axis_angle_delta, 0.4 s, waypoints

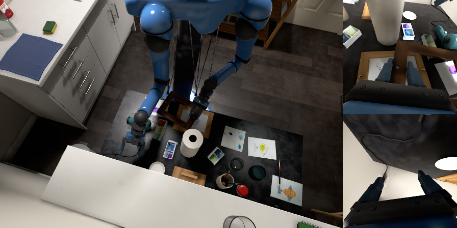R 462 -457 130, 63 -44 -64, 23 89 -39, 94. L 295 -39 93, 57 -51 -64, -67 -74 0, 39. Base. Camera 748 -295 1244, -39 9 -91, 20 98 2

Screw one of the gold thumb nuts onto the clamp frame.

right position: 0.0 0.0 0.0
left position: 0.0 0.0 0.0; rotation: -0.85 0.52 0.03 0.2; gripper: 0.0
base: 0.9 0.4 3.0
